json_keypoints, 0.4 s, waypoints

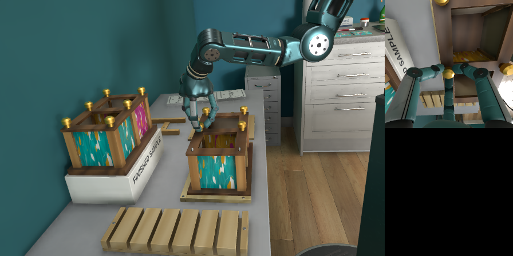R 243 431 155, -1 0 -100, -92 -39 1, 21, tips 0 -20 152, 15 9 151, -16 9 152. Base. Camera -560 735 525, 86 -30 -40, -37 -92 -11
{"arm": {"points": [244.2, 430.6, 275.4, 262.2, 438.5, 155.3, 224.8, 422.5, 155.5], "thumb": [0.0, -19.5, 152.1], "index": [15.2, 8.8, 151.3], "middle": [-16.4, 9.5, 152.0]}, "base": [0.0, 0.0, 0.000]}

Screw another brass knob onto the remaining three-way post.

{"arm": {"points": [244.5, 431.2, 276.1, 255.6, 425.1, 156.1, 232.7, 438.4, 156.2], "thumb": [0.0, -19.3, 152.8], "index": [15.0, 8.7, 152.2], "middle": [-17.2, 9.3, 152.0]}}
